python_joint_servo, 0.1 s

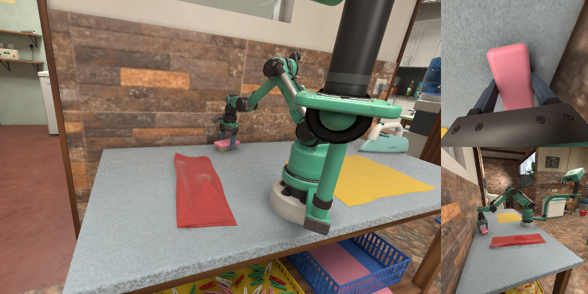R joints 41 52 127 0 90 74, 313 -277 27, 0 0 -100, 90 -43 0, 50. Camera 18 530 317, 35 -87 -34, -91 -40 9
arm.servo_j([0.724, 0.910, 2.219, -0.001, 1.568, 1.290])
arm.gripper.move(0.050)

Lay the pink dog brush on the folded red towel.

arm.servo_j([0.723, 0.884, 2.195, -0.001, 1.568, 1.286])
arm.gripper.move(0.043)
